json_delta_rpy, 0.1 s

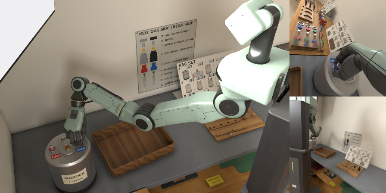R 666 265 1027, 0 0 -100, -41 91 0, 22, tips 20 35 149, 30 76 150, 8 76 150, -14 48 80. Base. Camera -234 819 2115, 51 -58 -64, -76 -64 -3

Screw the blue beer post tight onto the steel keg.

{"arm": {"rotation": {"roll": 0.0, "pitch": 0.0, "yaw": -6.4}, "grip": 0.18, "middle": {"middle_x": 0.0, "middle_y": 2.3, "middle_z": 0.2}}}
